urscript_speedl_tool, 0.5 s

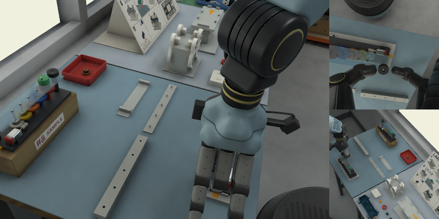R 134 436 332, -1 100 0, -19 0 -98, 34, tips 0 -29 158, 30 125 157, 0 27 160, -30 122 159. Camera 502, 5 66 75, 100 -8 0

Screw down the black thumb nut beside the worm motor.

speedl(in_tool([0.002, -0.003, 0.002, -0.01, -0.01, -1.89]), a=5)
rq_move(199)
set_thumb([0.000, 0.000, 0.000])
set_index([0.000, 0.000, 0.000])
set_middle([0.000, 0.000, 0.000])
set_ring([0.000, 0.002, -0.002])
